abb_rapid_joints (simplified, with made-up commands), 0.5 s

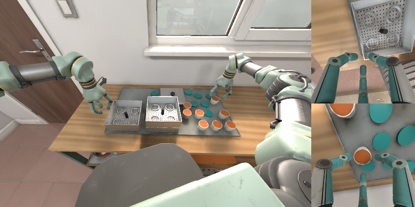R joints 87 63 -94 56 -119 101 113, 506 -596 805, 0 0 -100, 88 48 0, 65, tips 0 -41 147, 35 20 147, -35 20 147. L joints 104 30 -105 94 -108 97 -57, 525 142 879, 0 0 -100, 1 -100 0, 30, tips 0 23 147, 20 -12 147, -20 -11 146. Torso joints 260. Base. Camera 103 -25 1296, 66 -19 -73, -28 -96 0
T_ROB_R: MoveAbsJ [87.0,63.3,-93.8,56.1,-118.8,100.7,112.8], v10, fine, tool0;
T_ROB_R: g_MoveTo 65.0;
T_ROB_R: Set_thumb [0.0,-40.6,146.6];
T_ROB_R: Set_index [34.8,20.4,146.9];
T_ROB_R: Set_middle [-35.1,20.2,146.8];
T_ROB_L: MoveAbsJ [103.6,29.7,-105.4,93.9,-107.9,96.7,-57.2], v10, fine, tool0;
T_ROB_L: g_MoveTo 29.9;
T_ROB_L: Set_thumb [0.0,23.0,147.0];
T_ROB_L: Set_index [19.9,-11.7,146.5];
T_ROB_L: Set_middle [-19.9,-11.3,146.4];
Set_torso [260.5];
Set_base [0.0,0.0,0.0];

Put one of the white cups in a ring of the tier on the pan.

T_ROB_R: MoveAbsJ [83.6,63.6,-92.7,57.0,-117.5,97.4,114.9], v30, fine, tool0;
T_ROB_R: g_MoveTo 64.9;
T_ROB_R: Set_thumb [0.0,-40.5,146.9];
T_ROB_R: Set_index [35.1,20.7,146.9];
T_ROB_R: Set_middle [-35.0,20.7,146.9];
T_ROB_L: g_MoveTo 30.5;
T_ROB_L: Set_index [19.8,-12.1,146.6];
T_ROB_L: Set_middle [-20.2,-11.4,146.6];
